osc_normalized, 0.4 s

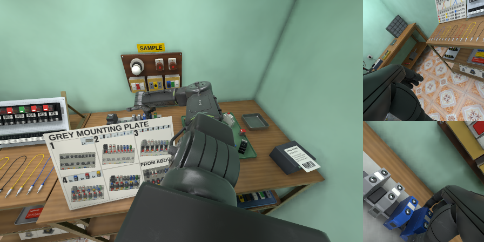R 421 -647 851, -9 -2 -100, 36 -93 -2, 30, tips 12 11 104, 12 69 105, 5 38 53, -9 36 47, -18 35 42. L 506 258 1162, 0 0 -100, -100 0 0, 81, tips 13 10 103, 18 -89 104, 3 -90 105, -11 -90 102, -24 -88 86. Base. Head -75 43. Camera 73 -79 1407, 19 -71 -68, -97 -26 0

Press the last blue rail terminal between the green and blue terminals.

[0.002, 0.004, -0.058, 0.000, 0.000, 0.000, 0.63, 0.000, 0.000, 0.000, 0.000, 0.000, 0.000, 0.000, 0.000, 0.000, 0.000, 0.000, 0.000, 0.000, 0.000, 0.000, 0.000, 0.007, -0.001, 0.000, 0.000, 0.000, -1.00, 0.000, 0.000, 0.000, 0.000, 0.000, 0.000, 0.000, 0.000, 0.000, 0.000, 0.000, 0.000, 0.000, 0.000, 0.000, 0.000, 0.000, 0.000, 0.000, 0.000]
